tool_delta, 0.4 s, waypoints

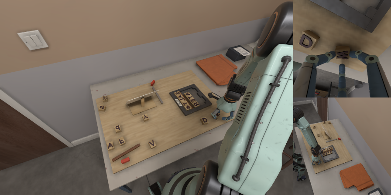R 420 672 391, 6 100 -5, 95 -4 31, 38, tips 0 -27 147, 25 15 147, -22 13 146. Base. Camera 711, 0 79 62, 100 0 0

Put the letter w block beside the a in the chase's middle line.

R500500496500499500480t500506498i493494497m506497498 B500500500
